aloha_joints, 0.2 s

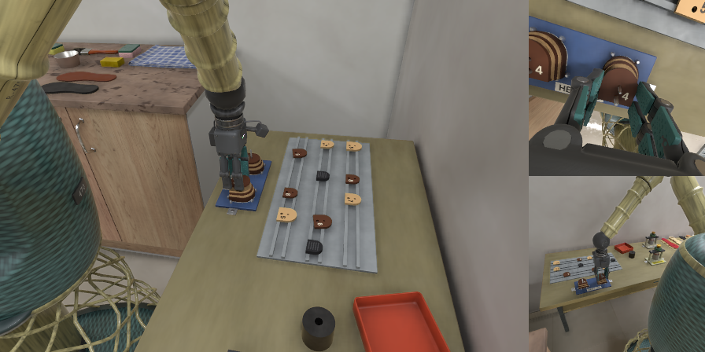R joints 137 2 49 121 -53 -43 101, 511 123 61, 1 -1 -100, -29 -96 1, 46. Torso joints 527. Base. Camera 535 -573 591, 5 79 -61, 99 -10 -4
[2.390, 0.029, 0.863, 2.106, -0.927, -0.745, 1.769, 0.41, 0.527, 0.000, 0.000, 0.000]

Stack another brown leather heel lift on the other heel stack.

[2.379, 0.020, 0.857, 2.106, -0.944, -0.732, 1.783, 0.37, 0.527, 0.000, 0.000, 0.000]
